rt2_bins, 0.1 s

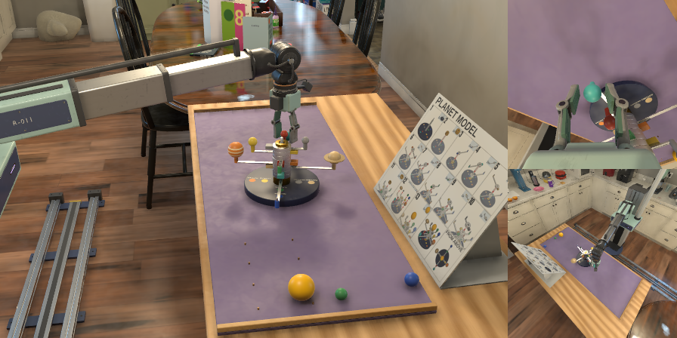R 889 178 94, 1 -1 -100, 64 -77 2, 44. Camera 594 -1371 819, 12 88 -47, 99 -14 -2

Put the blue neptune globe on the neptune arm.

0 129 126 142 128 128 128 137
